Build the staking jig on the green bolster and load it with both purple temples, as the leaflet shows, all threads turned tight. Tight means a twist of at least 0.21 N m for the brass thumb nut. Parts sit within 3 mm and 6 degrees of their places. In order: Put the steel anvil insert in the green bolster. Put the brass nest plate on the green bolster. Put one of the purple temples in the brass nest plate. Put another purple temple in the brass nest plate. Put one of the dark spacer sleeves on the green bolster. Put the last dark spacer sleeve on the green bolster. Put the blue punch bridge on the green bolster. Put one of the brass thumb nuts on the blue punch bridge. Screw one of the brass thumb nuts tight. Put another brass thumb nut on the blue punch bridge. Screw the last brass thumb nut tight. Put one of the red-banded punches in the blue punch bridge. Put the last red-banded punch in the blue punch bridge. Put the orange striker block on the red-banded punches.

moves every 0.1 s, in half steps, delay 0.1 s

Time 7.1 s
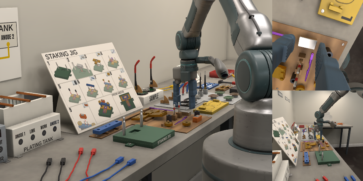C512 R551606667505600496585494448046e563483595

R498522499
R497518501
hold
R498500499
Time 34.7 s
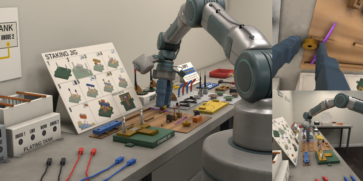C512 R523609685487597481449477417036e554512611

R500498500
R501496498500500500464
hold
R499496497
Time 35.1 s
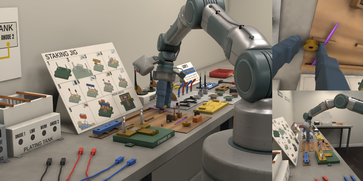C512 R524609685487597480449476417036e554513611

hold
hold
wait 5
R501496496
hold
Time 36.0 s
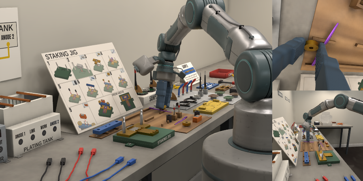C512 R524609685487597480449476417027e554513611

hold
hold
R499490497
R501480496502500501500
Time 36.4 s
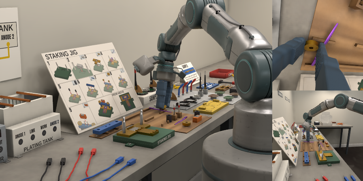C512 R524609685487597480449476417027e554512611

R510472490506500506500
R518472481510500514500
R527476475514500519500
R526484472514500522500
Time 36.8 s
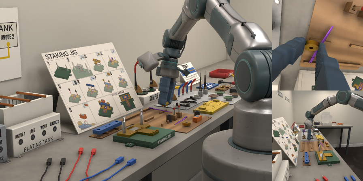C512 R526605683480597485451477416027e557504608

R528492473514500522500
R528498473514500522500
R529500471514500522500
R529500471514500522500
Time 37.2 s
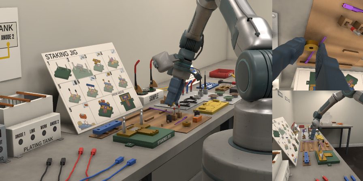C512 R532604677465594496454479414027e565491602

R528502473514500522500
R527506475514500522500
R522510479510500517500
R514510483509500511500
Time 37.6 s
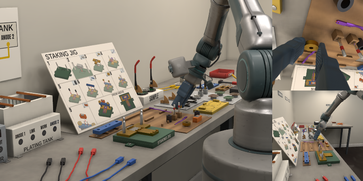C512 R538606672451587505457481411027e573485599

R507506490
R502500494502500501500
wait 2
R501500498
R502502497
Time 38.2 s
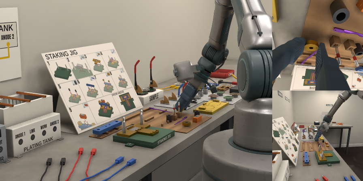C512 R540607671448585507458482411027e575485599

R502508497
R501512498
hold
R499502497500500500510
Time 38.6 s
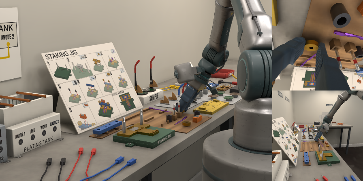C512 R540609671448585507458482411027e576486599

R499498497500500500508
hold
hold
hold
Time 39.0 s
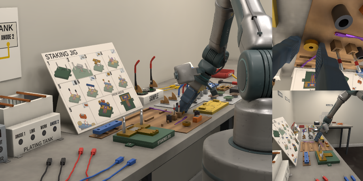C512 R540610671448585507458482411035e576486600

R499498494
R497498493
hold
hold
hold
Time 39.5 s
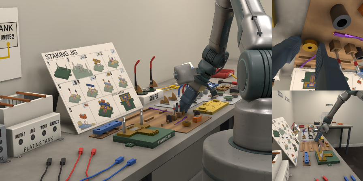C512 R540610671448585507458482411035e575486600

R499496497498498496500
R501498496497496491500
R502498497494494484500
R502500497492492480500
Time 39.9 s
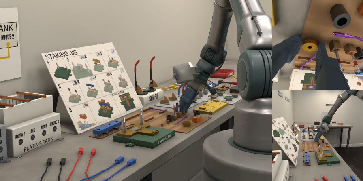C512 R540610670452588505459482411035e575486600

R502500497491490477500
R503500495491490477500
R502498497491490477500
R504498498493490478500
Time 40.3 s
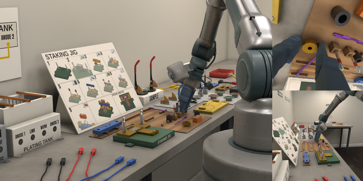C512 R540610670466594496462483409035e570487600

R502498497493490478500
R503498495494492477500
R503500495494492477500
R502500497493490478500
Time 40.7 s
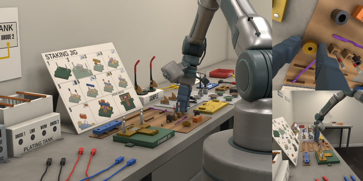C512 R541611670482598490465484408035e566490601

R502498497495492482500
R502498497497494486500
R501498498
R500498500
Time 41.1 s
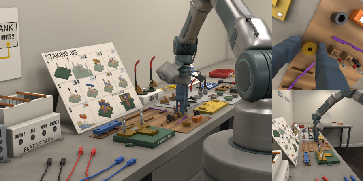C512 R542611670494599486468484406035e561492602

hold
R501496498500500500500
R499498497500500500465
hold
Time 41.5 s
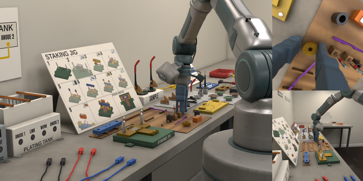C512 R542611670494599485468484406035e561493603

hold
hold
R499496497
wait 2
R499492497
R496486499500502500500
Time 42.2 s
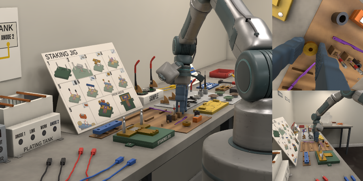C512 R542611670494599485468484406029e561493603

R479474510500516500500
R457468521500534500500
R437472530500548500500
R430482532500552500500
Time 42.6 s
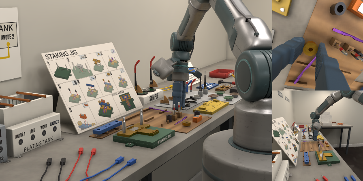C512 R537607672493599486457484411029e560493602

R442496526502542501500
R462508517502528501500
R483506508502514501500
hold
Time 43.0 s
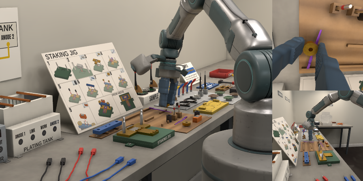C512 R526606678489599488433484428029e555498604

hold
R499496497502500501500
hold
hold
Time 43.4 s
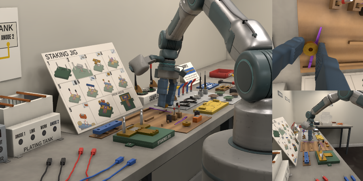C512 R525606679488599489431484429029e555498604

R499502497
R501506496
R501510496
R499510497500500500510
